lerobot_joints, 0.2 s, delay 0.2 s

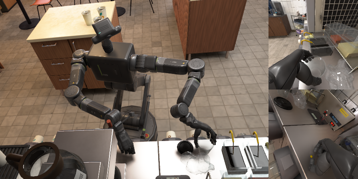R joints 92 -14 -88 60 64 -58 34, 531 246 5, 0 0 -100, 71 71 0, 12, tips 17 28 107, 18 66 108, 6 43 75, -10 40 66, -21 39 59. L joints -26 94 30 103 -137 87 -36, 453 640 74, 52 23 -82, 40 -92 0, 72, tips 15 -3 125, 21 -91 126, 4 -89 125, -12 -89 121, -28 -83 109. Torso joints 199. Camera 1057 552 1071, -65 -27 -71, -27 96 -12
{"right_j1.pos": 92.2, "right_j2.pos": -13.6, "right_j3.pos": -88.4, "right_j4.pos": 60.1, "right_j5.pos": 63.7, "right_j6.pos": -57.7, "right_j7.pos": 34.4, "right_grip.pos": 12, "right_thumb_x.pos": 17.3, "right_thumb_y.pos": 28.1, "right_thumb_z.pos": 106.7, "right_index_x.pos": 17.6, "right_index_y.pos": 65.9, "right_index_z.pos": 107.6, "right_middle_x.pos": 6.1, "right_middle_y.pos": 43.4, "right_middle_z.pos": 74.8, "right_ring_x.pos": -10.0, "right_ring_y.pos": 40.1, "right_ring_z.pos": 65.8, "right_little_x.pos": -21.0, "right_little_y.pos": 38.7, "right_little_z.pos": 59.3, "left_j1.pos": -26.3, "left_j2.pos": 94.5, "left_j3.pos": 29.6, "left_j4.pos": 102.6, "left_j5.pos": -136.7, "left_j6.pos": 87.5, "left_j7.pos": -35.9, "left_grip.pos": 75, "left_thumb_x.pos": 15.1, "left_thumb_y.pos": -3.3, "left_thumb_z.pos": 124.5, "left_index_x.pos": 21.1, "left_index_y.pos": -90.9, "left_index_z.pos": 125.6, "left_middle_x.pos": 4.2, "left_middle_y.pos": -88.9, "left_middle_z.pos": 125.3, "left_ring_x.pos": -12.2, "left_ring_y.pos": -89.0, "left_ring_z.pos": 121.4, "left_little_x.pos": -27.6, "left_little_y.pos": -83.0, "left_little_z.pos": 109.2, "t1.pos": 198.6}

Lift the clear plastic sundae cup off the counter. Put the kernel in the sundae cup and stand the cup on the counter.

{"right_j1.pos": 91.2, "right_j2.pos": -13.5, "right_j3.pos": -88.9, "right_j4.pos": 60.1, "right_j5.pos": 62.8, "right_j6.pos": -56.9, "right_j7.pos": 34.7, "right_grip.pos": 12, "right_thumb_x.pos": 17.3, "right_thumb_y.pos": 28.0, "right_thumb_z.pos": 106.7, "right_index_x.pos": 17.3, "right_index_y.pos": 65.8, "right_index_z.pos": 107.0, "right_middle_x.pos": 6.0, "right_middle_y.pos": 43.3, "right_middle_z.pos": 74.8, "right_ring_x.pos": -10.1, "right_ring_y.pos": 40.1, "right_ring_z.pos": 65.5, "right_little_x.pos": -21.4, "right_little_y.pos": 38.7, "right_little_z.pos": 59.2, "left_j1.pos": -26.3, "left_j2.pos": 94.4, "left_j3.pos": 29.6, "left_j4.pos": 102.5, "left_j5.pos": -136.7, "left_j6.pos": 87.5, "left_j7.pos": -35.9, "left_grip.pos": 56, "left_thumb_x.pos": 15.1, "left_thumb_y.pos": -6.6, "left_thumb_z.pos": 124.5, "left_index_x.pos": 21.1, "left_index_y.pos": -88.5, "left_index_z.pos": 125.5, "left_middle_x.pos": 4.2, "left_middle_y.pos": -85.5, "left_middle_z.pos": 125.4, "left_ring_x.pos": -12.2, "left_ring_y.pos": -82.3, "left_ring_z.pos": 121.3, "left_little_x.pos": -27.7, "left_little_y.pos": -84.7, "left_little_z.pos": 109.2, "t1.pos": 198.6}
